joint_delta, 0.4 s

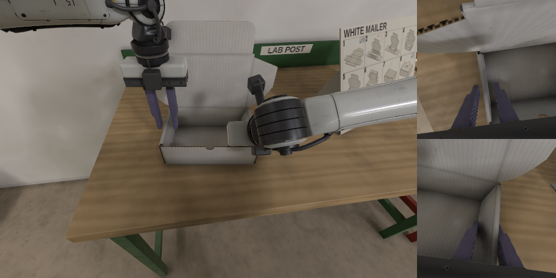R joints 106 32 -108 125 -125 81 -83, 502 -111 33, 65 -5 -76, 1 -100 7, 34. L joints 117 21 -112 80 -64 84 -127, 513 111 81, 0 0 -100, 0 -100 0, 30. Torso joints 211. Base. Head 0 45. Camera 150 0 383, 71 0 -71, 0 -100 0

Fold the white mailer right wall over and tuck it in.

R493526497509492483500483 L509467562475530480523497 T499 B500500500 E499500
